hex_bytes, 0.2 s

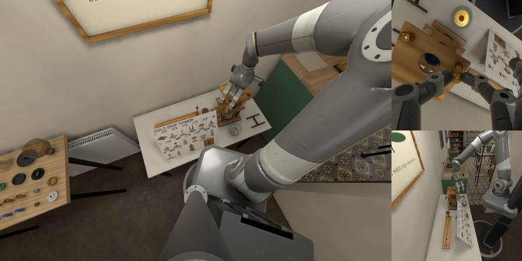R 222 607 461, 0 100 0, -64 0 -77, 14, tips 0 -20 175, 30 94 176, 0 18 177, -30 95 176. Base. Head 17 69. Camera 995, 0 93 36, 100 0 0

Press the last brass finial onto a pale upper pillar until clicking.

6915E584F80B7F992FFF5800800800800800800800800800800800800800800800800800
